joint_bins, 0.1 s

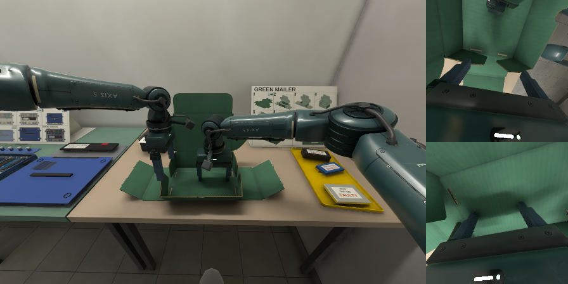R joints 101 11 -107 80 -77 77 -113, 491 -8 15, 1 0 -100, 1 100 0, 90. L joints 122 28 -124 90 -55 80 -42, 470 148 96, -13 0 -99, -99 1 13, 109. Torso joints 257. Base. Camera 116 -1 407, 85 -1 -53, -1 -100 0

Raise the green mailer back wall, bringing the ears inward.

131 129 131 128 130 132 127 209 128 128 128 130 126 126 129 255 128 128 128 128
